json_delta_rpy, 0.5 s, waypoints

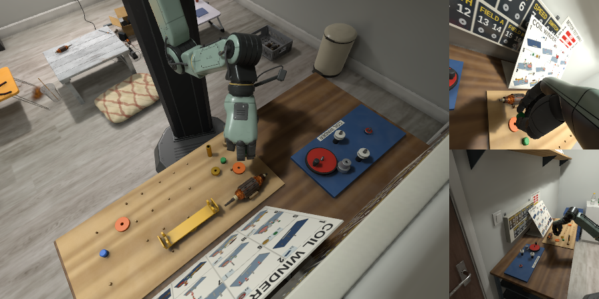R 552 149 97, 1 -2 -100, 95 -32 2, 5, tips 20 43 148, 31 70 150, 8 65 149, -13 51 68. Base. Camera 902 35 673, -54 9 -84, 23 97 -5

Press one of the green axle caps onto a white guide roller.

{"arm": {"position": {"x": 25.9, "y": 120.3, "z": 3.2}, "rotation": {"roll": 0.6, "pitch": -0.8, "yaw": 11.2}, "grip": 0.00, "thumb": {"thumb_x": 1.3, "thumb_y": 20.9, "thumb_z": -8.1}, "index": {"index_x": -3.1, "index_y": -14.0, "index_z": -5.1}, "middle": {"middle_x": -0.8, "middle_y": -7.7, "middle_z": -4.1}, "ring": {"ring_x": 0.0, "ring_y": 0.4, "ring_z": -0.4}}, "base": {"forward": 0.1, "left": 0.0, "turn_left": 0.0}}
